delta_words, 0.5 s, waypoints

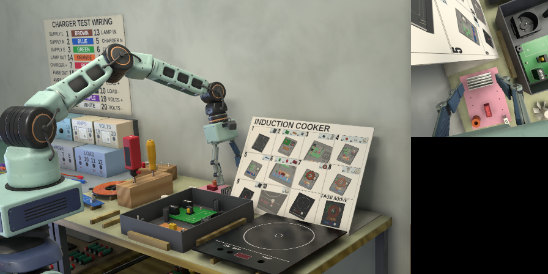R 48 539 1848, 15 97 -17, -73 -1 -69, 88. Base. Camera 613, -1 21 98, 100 7 0

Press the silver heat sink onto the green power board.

R right 1 down 3 tipaway 1
